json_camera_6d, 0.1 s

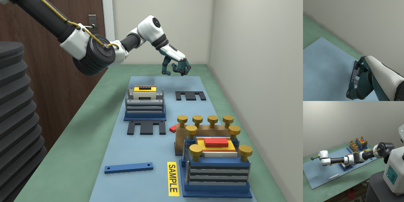R 100 -102 1007, 0 92 39, 99 6 -14, 25, tips 16 19 107, 17 75 108, 6 43 74, -10 40 66, -21 39 59. Base. Camera 398, -1 -91 -41
{"arm": {"position": [0.100, -0.102, 1.007], "rotation": [0.148, -0.387, 0.910, 0.989, 0.057, -0.137], "gripper": 0.025, "thumb": [0.016, 0.019, 0.107], "index": [0.017, 0.075, 0.108], "middle": [0.006, 0.043, 0.074], "ring": [-0.010, 0.040, 0.066], "little": [-0.021, 0.039, 0.059]}, "base": [0.000, 0.000, 0.000]}

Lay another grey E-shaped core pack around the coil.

{"arm": {"position": [0.132, -0.065, 0.981], "rotation": [0.079, -0.405, 0.911, 0.997, 0.027, -0.075], "gripper": 0.025, "thumb": [0.016, 0.019, 0.107], "index": [0.017, 0.075, 0.108], "middle": [0.006, 0.043, 0.074], "ring": [-0.010, 0.040, 0.066], "little": [-0.021, 0.039, 0.059]}, "base": [0.000, 0.000, 0.000]}
